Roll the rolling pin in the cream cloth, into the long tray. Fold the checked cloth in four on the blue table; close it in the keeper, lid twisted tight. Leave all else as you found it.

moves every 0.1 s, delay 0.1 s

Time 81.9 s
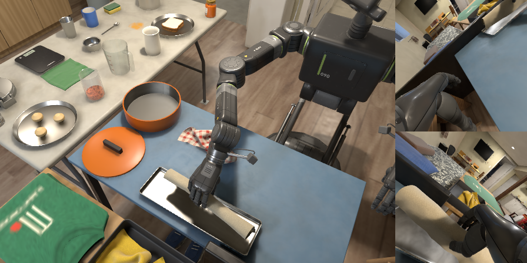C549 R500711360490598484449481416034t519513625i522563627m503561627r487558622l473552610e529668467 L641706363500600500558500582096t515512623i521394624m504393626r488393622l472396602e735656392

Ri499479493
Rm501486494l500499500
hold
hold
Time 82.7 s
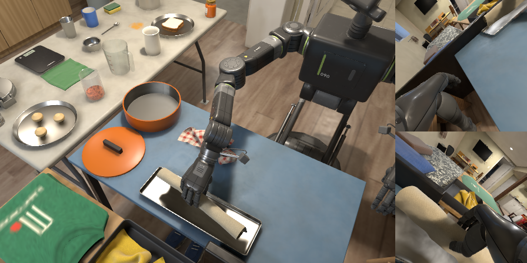C549 R497711360490598483449480416034t518512625i522562627m503560627r488558622l472551610e529668466 L641706363500600500558500582096t515512623i521394624m504393626r488393622l472396602e735656392

Rl500499500
hold
hold
hold
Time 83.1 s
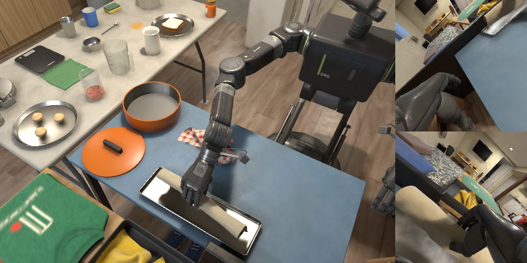C549 R497711360489598483449480416034t518512625i522562627m503560627r488557622l472551610e529668466 L641706363500600500558500582096t515512623i521394624m504393626r488393622l472396602e735656392

hold
hold
hold
hold
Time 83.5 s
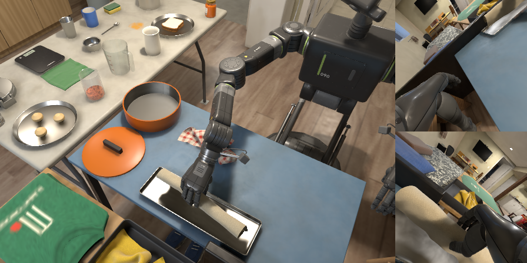C549 R497711360489598483449480416034t518512625i522562627m503560627r488557622l472551610e529668466 L641706363500600500558500582096t515512623i521394624m504393626r488393622l472396602e735656392

Rt500540490
hold
Rm501486494
hold
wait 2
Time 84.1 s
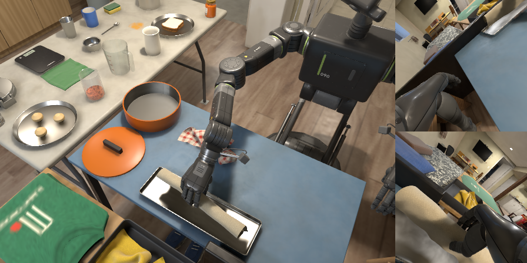C549 R497711360489598483449480416034t518512625i522562627m503560628r488557622l472550610e529668466 L641706363500600500558500582096t515512623i521394624m504393626r488393622l472396602e735656392

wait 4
Ri498479492
hold
hold
hold
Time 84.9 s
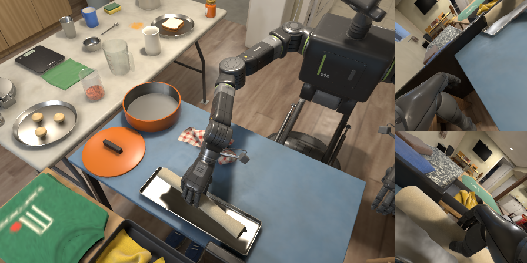C549 R497711360489598483449480416034t518512625i522562627m503559628r488557621l472550610e529668466 L641706363500600500558500582096t515512623i521394624m504393626r488393622l472396602e735656392

hold
hold
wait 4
Rt500541490i498478492m501485494l500499500
hold
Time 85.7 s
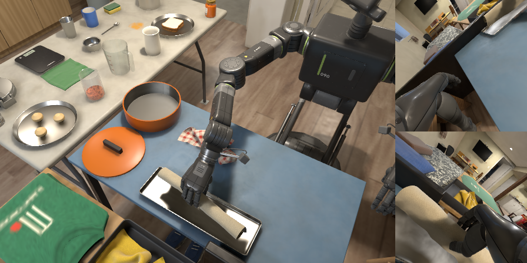C549 R497711360489598483449480416033t518512625i522562627m503559628r488557621l472550610e529668466 L641706363500600500558500582096t515512623i521394624m504393625r488393622l472396602e735656392

hold
Ri500477492
hold
Rm502484493
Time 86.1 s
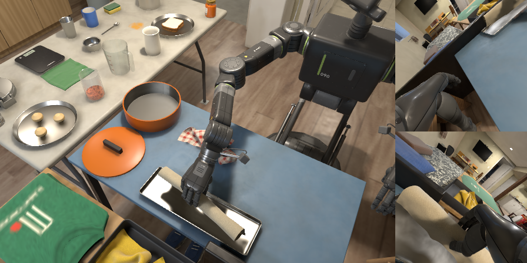C549 R497711360489598483449480416033t518513625i519563627m502559628r488557621l472550610e529668466 L641706363500600500558500582096t515512623i521394624m504393626r488393622l472396602e735656392

Rt500541490i501476492
hold
Rt500542489
Ri498476491m503484493
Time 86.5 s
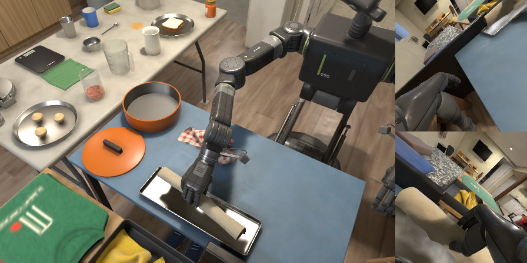C549 R497711360489598483449480416033t518512626i522561628m502559628r488557621l472550610e529668466 L641706363500600500558500582096t515512623i521394624m504393626r488393622l472396602e735656392

hold
hold
Ri493479492
hold
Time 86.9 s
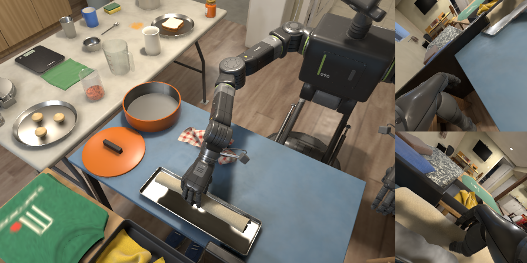C549 R497711360489598483449480416033t517510626i527559627m505559629r488558622l472550610e529668466 L641706363500600500558500582096t515512623i521394624m504393626r488393622l472396602e735656392

Ri494478492
hold
hold
Rt501544489i497477491m500483492
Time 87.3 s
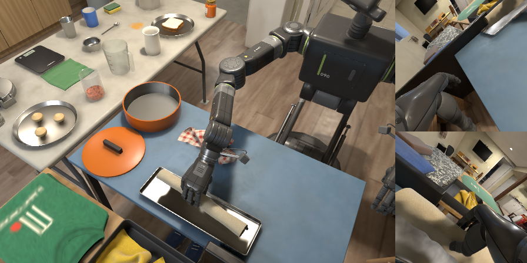C549 R497711360489598483449480416033t517511626i522560628m505559629r488557621l472550610e529668466 L641706363500600500558500582096t515512623i521394624m504393625r488393622l472396602e735656392

hold
hold
hold
hold
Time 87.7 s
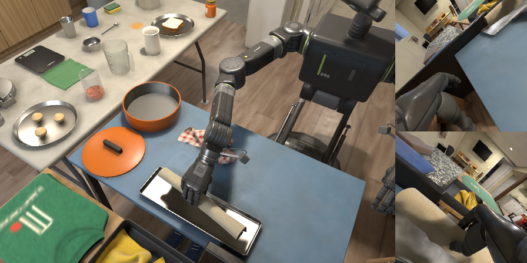C549 R497711360489598483449480416033t518512626i518560628m505559629r488556621l472550610e529668466 L641706363500600500558500582096t515512623i521394624m504393626r488393622l472396602e735656392

hold
hold
hold
hold
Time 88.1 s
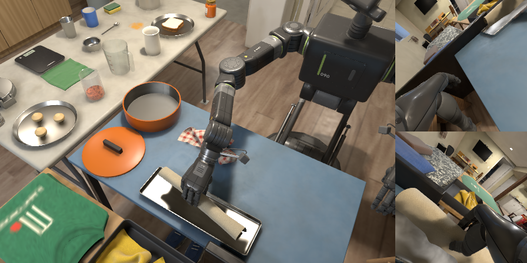C549 R497711360489598483449480416033t518512626i518560628m505559629r488556621l472550610e529668466 L641706363500600500558500582096t515512623i521394624m504393626r488393622l472396602e735656392

hold
hold
hold
hold
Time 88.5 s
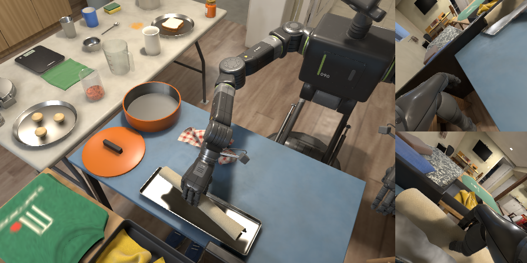C549 R497711360489598483449480416033t518512626i518560628m505559629r488556621l472550610e529668466 L641706363500600500558500582096t515512623i521394624m504393626r488393622l472396602e735656392

hold
hold
hold
hold
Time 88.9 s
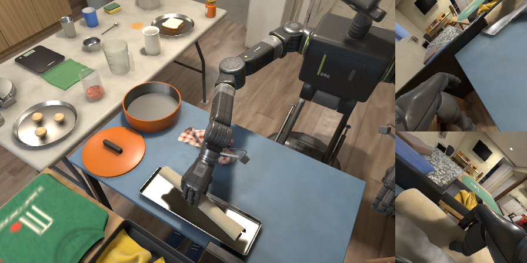C549 R497711360489598483449480416033t518512626i518560628m505559629r488556621l472550610e529668466 L641706363500600500558500582096t515512623i521394624m504393626r488393622l472396602e735656392

hold
hold
hold
hold
hold
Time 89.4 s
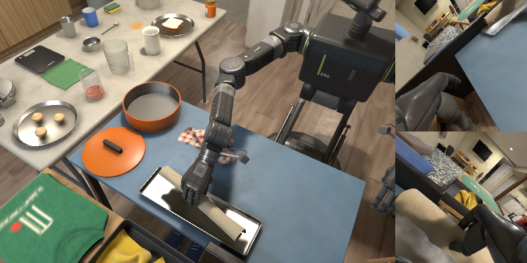C549 R497711360489598483449480416033t519512626i518560628m505559629r488556621l472550610e529668466 L641706363500600500558500582096t515512623i521394624m504393626r488393622l472396602e735656392

hold
hold
hold
hold
hold
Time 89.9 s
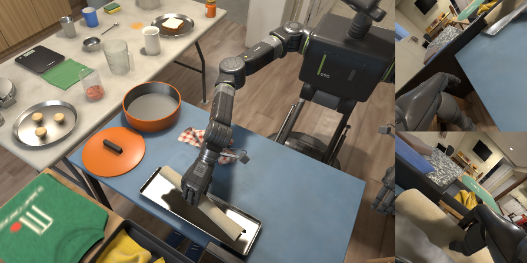C549 R497711360489598483449480416033t519512626i518560628m505559629r488556621l472550610e529668466 L641706363500600500558500582096t515512623i521394624m504393626r488393622l472396602e735656392

hold
hold
hold
hold
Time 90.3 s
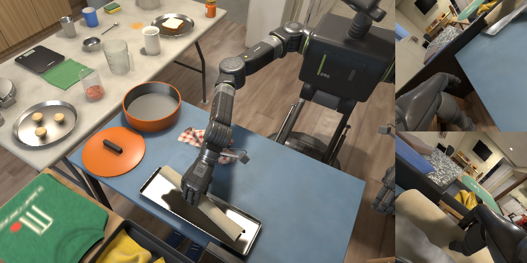C549 R497711360489598483449480416033t519512626i518560628m505559629r488556621l472550610e529668466 L641706363500600500558500582096t515512623i521394624m504393625r488393622l472396602e735656392

hold
hold
hold
hold
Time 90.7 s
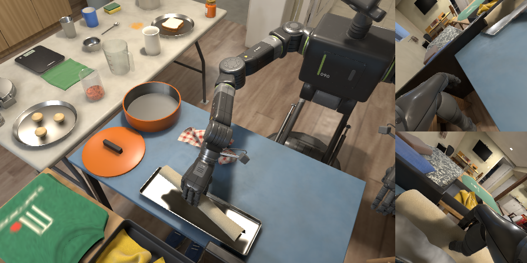C549 R497711360489598483449480416033t519512626i518560628m505559629r488556621l472550610e529668466 L641706363500600500558500582096t515512623i521394624m504393626r488393622l472396602e735656392

hold
hold
hold
hold
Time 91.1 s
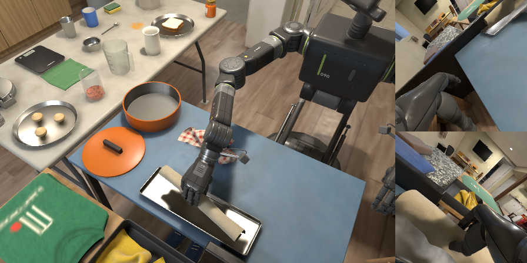C549 R497711360489598483449480416032t519512626i518560628m505559629r488556621l472550610e529668466 L641706363500600500558500582096t515512623i521394624m504393626r488393622l472396602e735656392

hold
hold
hold
hold
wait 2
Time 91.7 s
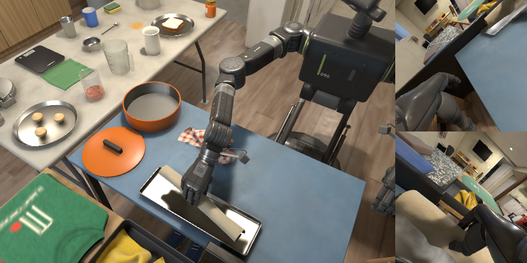C549 R497711360489598483449480416032t519512626i518560628m505559629r488556621l472550610e529668466 L641706363500600500558500582096t515512623i521394624m504393626r488393622l472396602e735656392

hold
hold
hold
hold
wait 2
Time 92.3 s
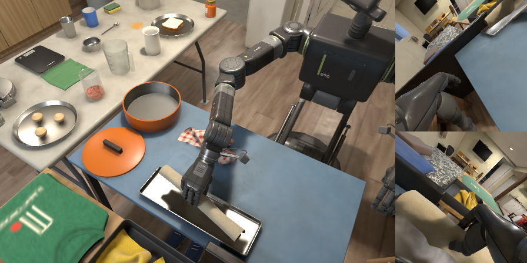C549 R497711360489598483449480416032t520512626i518560628m505559629r488556621l472550610e529668466 L641706363500600500558500582096t515512623i521394624m504393625r488393622l472396602e735656392

hold
hold
hold
hold
hold
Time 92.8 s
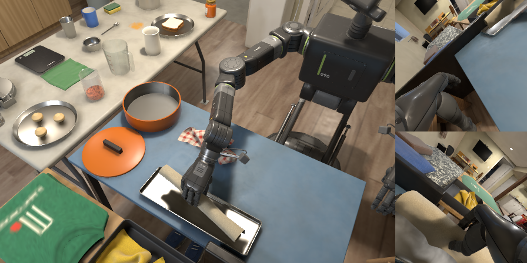C549 R497711360489598483449480416032t520512626i518560628m505559629r488556621l472550610e529668466 L641706363500600500558500582096t515512623i521394624m504393625r488393622l472396602e735656392

hold
R499504498500495500500
R497511495500490500500
R497515495500488500500
R497515497499488500500
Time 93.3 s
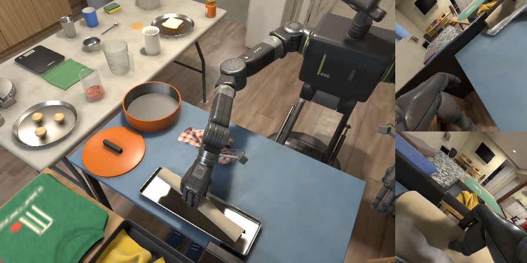C549 R497713358491598483454480413032t520512626i518560628m505559629r488556621l472550610e531670465 L641706363500600500558500582096t515512623i521394624m504393626r488393622l472396602e735656392

R500514500499492500500
R501514504
R504513506
R504513508500500500500
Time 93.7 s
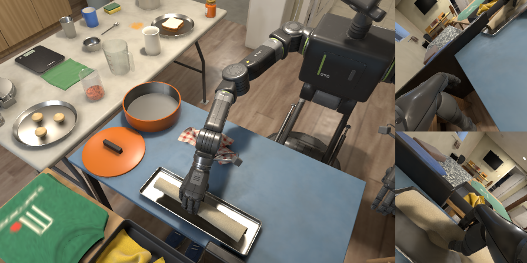C549 R496719357493598481464480409032t520512626i518560628m505559629r488556621l472550610e533674463 L641706363500600500558500582096t515512623i521394624m504393626r488393622l472396602e735656392

R505513509
R505512509t498542490
R504508507t497533493i502487495m499493495r500505501l498507501
Rt495514498i502508499m499510497r499518501l497521502
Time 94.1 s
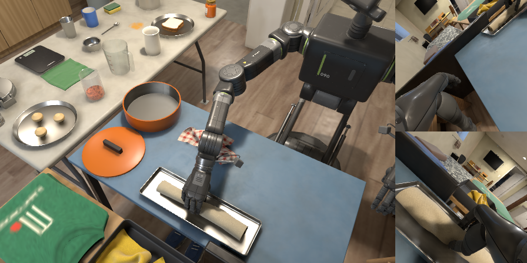C549 R498725360493598481464480409032t520512626i518560628m505559629r488556621l472550610e530677467 L641706363500600500558500582096t515512623i521394624m504393626r488393622l472396602e735656392

Rt495500499i503518499m499524499r500522501l500530500
Rt496496498i502519497m500519497l501522499
Rt498492499i501515497m500514497r500511499
R500498502i500506499m500504498l501507499
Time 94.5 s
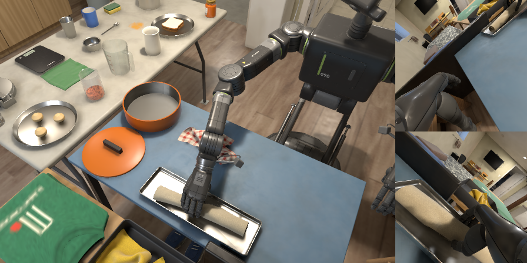C549 R498726361493598481464480409048t516515625i521577626m504579627r488577622l471578611e530678468 L641706363500600500558500582096t515512623i521394624m504393626r488393622l472396602e735656392

Rt500499500i500500501m500501500l501505499
R500496502i500498501m500499501r500501500
R502484504
R505471507m500499500e490485509
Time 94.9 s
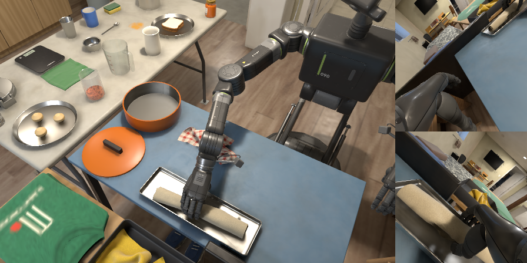C549 R498726361493598481464480409057t515511624i521583626m504583625r487583621l472585609e529677468 L641706363500600500558500582096t515512623i521394624m504393626r488393622l472396602e735656392

R508465509e488482512
R511470510500499500500t500503501i500498500m500497500r500497500l500498500 Lt500497501i500508502m500503500r500503500l500502501
R515478510501492500500t500505500i500492500m500492500r500495500l500492500 L498497500502502503500t500492502i500514502m500509500r500509500l500506503
R519484510502485501500t500505500i500495500m500495500r500495500l500495500 L495495499505503506500t500488501i500515501m500511500r500511500l500508504
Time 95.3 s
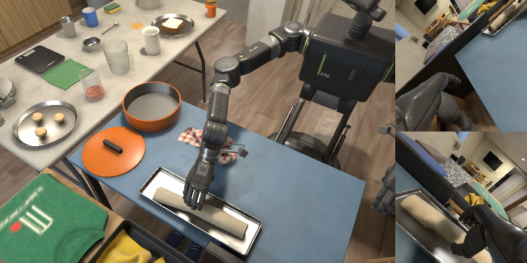C549 R501714364492598481465480409055t515512624i521582626m504582625r487582621l472584609e525672473 L641706363500600500558500582096t515512623i521396624m504394625r488394622l472396603e735656392

R523491511503481501500t500504500i500495500m500495500r500495500l500496500 L494494498507503507500t499488501i500511500m500511500r500511500
R526495512503480501500t500504500i500496500m500496500r500495500l500496500 L493494498507503507500t499490500i500510500m500512500r500511500l501505502
R527499513503479501500t500504500r500496500 L493494499507504508500t500490500i500511500m500512500r500511500l501507503
R528500513503480500500t500501500m500499500 L494495499507504508500t500490500i500511500m500512500r500511500l500512503
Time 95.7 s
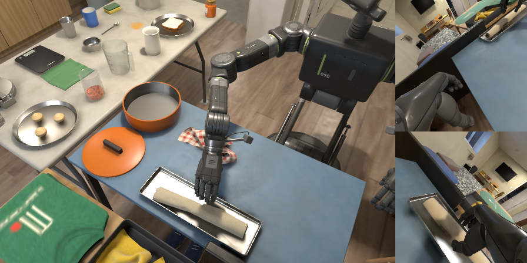C549 R510710368495598483487483402041t515518624i521574626m504574625r487575622l473577609e522671478 L639704362491599509561498579071t515497625i521414626m504409626r488409622l472405607e736656393

R528500513503480500500t500506499i500495499m500498499 L494495499507504508500t500491500i500510500m500512500r500511500l500515502
R529500512503480501500t500501500i500499500m500499500 L494495499507504508500t500491500i500506500m500511500r500511500l500512500
R528500512503480501500t500501500i500501500 L493494499507503508500t500491500m500505500r500505500l500508499
R528500513503480501500e500500500 L493494499507503507500t500499499i500503499r500504499
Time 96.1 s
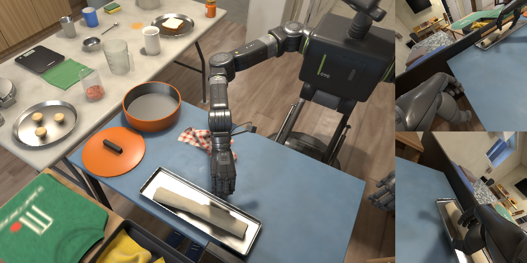C549 R522711373498599486516486402034t515522624i521570625m504572625r487573621l473575609e521673480 L636703362481596519566498575045t515486625i521427626m504425626r488423622l472421610e737657393

R528500513503480500500e500499499 L493495499507504507500t501489498i500507499m500505499
R528499513503480501500 L494495499507504507500t500497500i501500500m500502500e497498498
R528500512503480501500 L494495499507503508500t500491499i500502500m500503500
R529500512503480501500 L494494499507503508500t499502500i500496500m500498500
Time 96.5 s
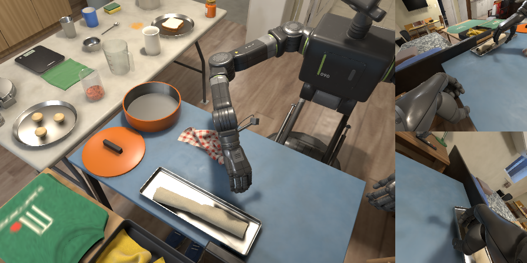C549 R533711378500599490542491410035t515522624i521572626m504572625r487573621l473575609e521673480 L633701362473592530570497571031t516477624i521432625m504429625r488427621l472425609e737658393

R529501513503480500500 L494496499508504507500
R529500512503481500500 L493495499507504507500t500504501
R528500512503481501500 L493496499507504508500
R528500513503480501500 L493496500507503508500
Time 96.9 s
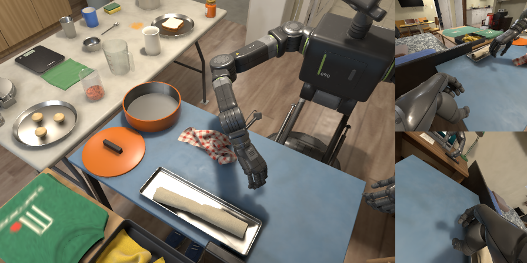C549 R545712382501600494566495425035t515522624i521572626m504572625r487573621l473575609e522674478 L630699361466585541574497567035t515478624i521428625m504427625r488427621l472425609e735658392

R528500513503480501500 L493495499507503508500
R528500513503480501500 L493495499507504507500
R529500512503480501500 L493495499507504507500
R526500511503482500500 L493496500507503507500
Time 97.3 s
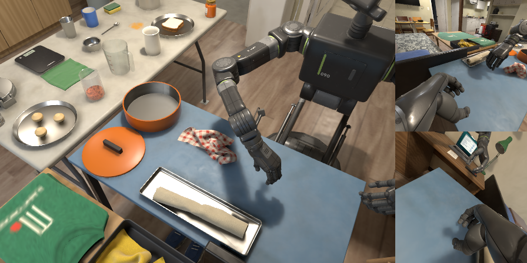C549 R556712387500600498584499446035t515522624i521572626m504572625r487573621l473575609e524674475 L627697361459576551577499563036t515479625i521428625m504427625r488427621l472425609e733660390

R517500508502488500500 L495497501505502505500
L498498501
hold
hold
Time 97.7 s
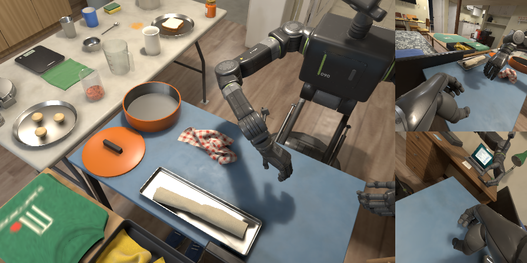C549 R563713390499600500592501462035t515522624i521572626m504572625r487573621l473575609e527675471 L625696360456569557580500561036t515479625i521428625m504427625r488427621l472425609e732662389

hold
B500498500
B500491500
B500480500
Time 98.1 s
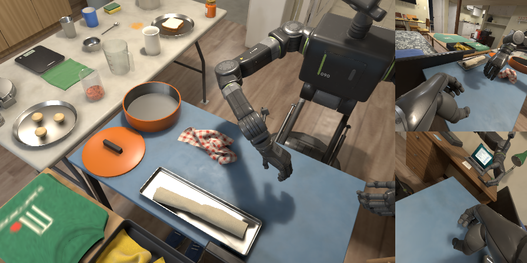C549 R563713390499600501592501462035t515522624i521572626m504572625r487573621l473575609e526675471 L625696360456569557579500561036t515479625i521428625m504427625r488427621l472425609e731662389

B500469500
B500459500
R498499503 B500452500
B500445501
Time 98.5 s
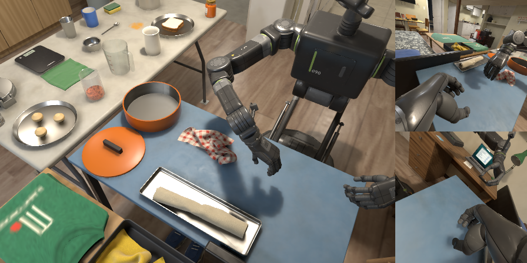C549 R553713397499600501592501462035t515522624i521572626m504572625r487573621l473575609e516675478 L614696367456569557579500561036t515479625i521428625m504427625r488427621l472425609e721662396

B500439501
B500436500
B500433500
B500433500
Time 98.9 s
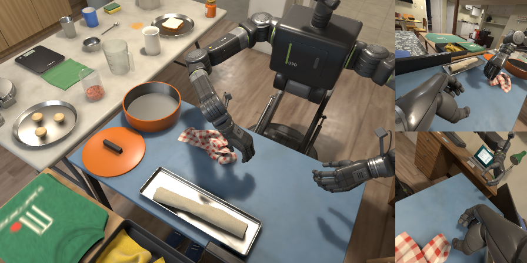C549 R531713411499600501592501462035t515522624i521572626m504572625r487573621l473575609e494675492 L593696381456569557579500561036t515479625i521428625m504427625r488427621l472425609e699662410

B500434500
B499436500
B499440501
B500446501
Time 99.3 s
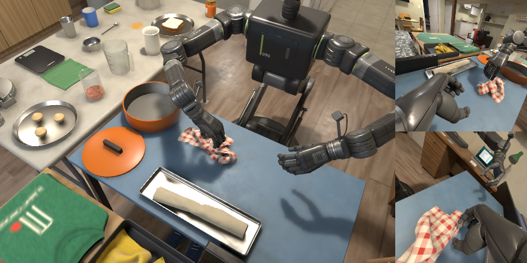C549 R507713426500600501592501462035t515522624i521572626m504572625r487573621l473575609e470675507 L568696397456569557579500561036t515479625i521428625m504427625r488427621l472425609e675662426

B500453500
B500463500
B500472500
B500482500
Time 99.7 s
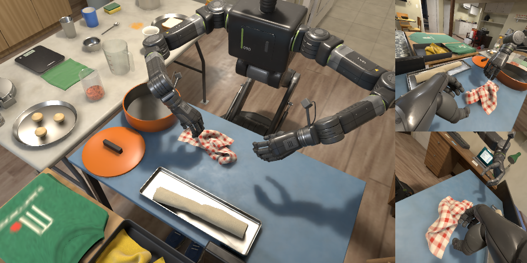C549 R489713438500600500592500462035t515522624i521572626m504572625r487573621l473575609e453675518 L551696408456570557579500561036t515479625i521428625m504427625r488427621l472425609e658662437

B500492500
hold
hold
hold
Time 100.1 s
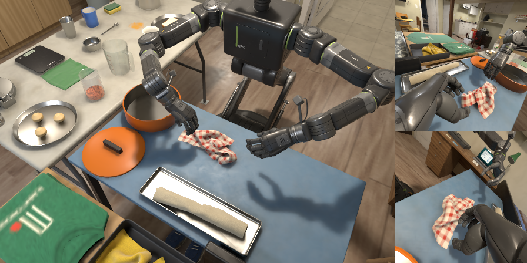C549 R485713440500600500592500462035t515522624i521572626m504572625r487573621l473575609e449675521 L547696411456569557579500561036t515479625i521428625m504427625r488427621l472425609e654662439

hold
hold
R499509501
R500520500
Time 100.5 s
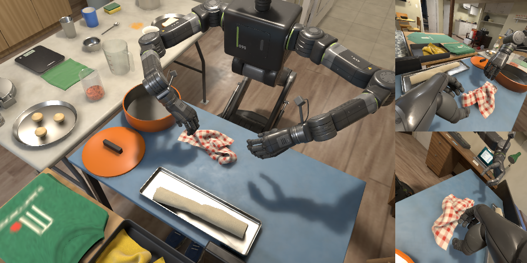C549 R486713440499600501592501462035t515522624i521572626m504572625r487573621l473575609e449675521 L547696410456569557579500561036t515479625i521428625m504427625r488427621l472425609e654662439

R500525500500501500500
R499522500
R499519501
R500517501499500500500
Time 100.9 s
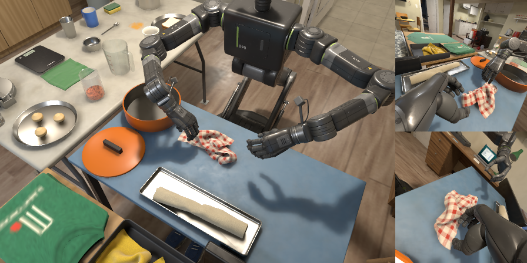C549 R486721440499600501592501461035t515522624i521572626m504572625r487573621l473575609e450679521 L547696410456569557579500561036t515479625i521428625m504427625r488427621l472425609e654662439

R500515501
R500513501
R500512501
R500511501
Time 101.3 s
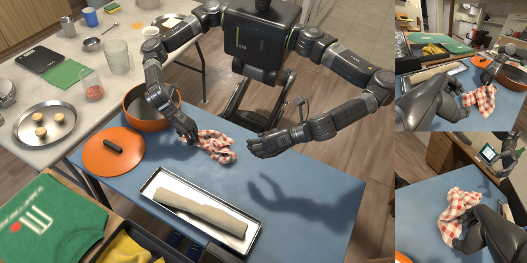C549 R486728440499600500592501461035t515522624i521572626m504572625r487573621l473575609e450683522 L547696410456569557579500561036t515479625i521428625m504427625r488427621l472425609e654662439

hold
R499503502m500501500
hold
hold
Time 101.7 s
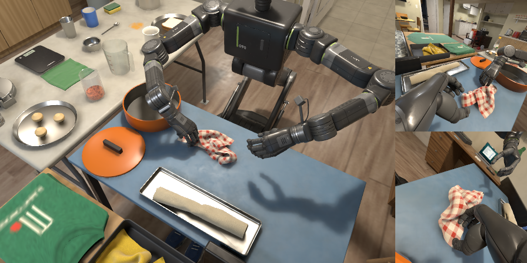C549 R486730439500600499592500461035t515521624i521572625m504572625r487573621l473575609e451684522 L547696410456569557579500561036t515479625i521428625m504427625r488427621l472425609e654662439

R499504502
R499505502500500499500t500502500i500498500m500498500r500497500l500498500
Rt500504500i500495500m500496500r500495500l500495500
Rm500496500r500495500
Rt500504500i500495500m500496500r500495500l500495500
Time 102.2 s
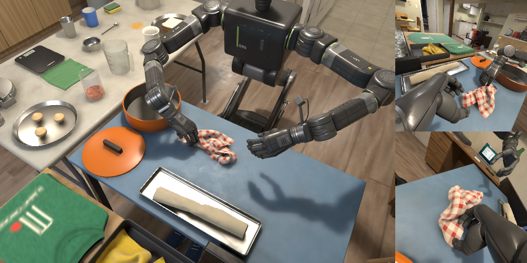C549 R486730439501600499592499461033t515522624i521570625m504570625r487570621l473573609e451685522 L547696410456569557579500561036t515479625i521428625m504427625r488427621l472425609e654662439

Rt500504500i500495500m500496500r500495500l500495500
Rt500505500i500495500m500496500r500495500l500495500
Ri500495500m500496500r500495500l500495500
Rt500505500i500495500m500496500r500495500l500495500
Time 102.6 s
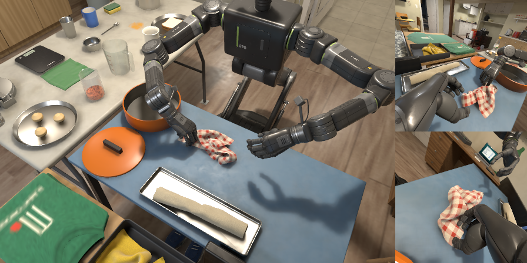C549 R486730439500600499592500461026t515523624i521565625m504565625r487564622l473566609e451684522 L547696410456569557579500561036t515479625i521428625m504427625r488427621l472425609e654662439

Rt500506500i500495500m500496500r500495500l500495500
Rt500506500i500494500m500496500r500495500l500495500
Rt500502500i500494500m500496501r500495500l500495500
Ri500494500m500496501r500495500l500495500
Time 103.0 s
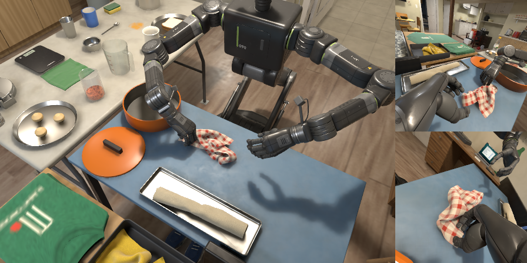C549 R486730439500600499592500461018t515526625i521559626m504560625r487558622l473560609e451684522 L547696410456569557579500561036t515479625i521428625m504427625r488427621l472425609e654662439

Ri500494500m500495500r500495500l500494500
Ri500494500m500494500r500495500l500494500
Ri500494499m500494500r500495500l500494500
Rm500495500r500496500
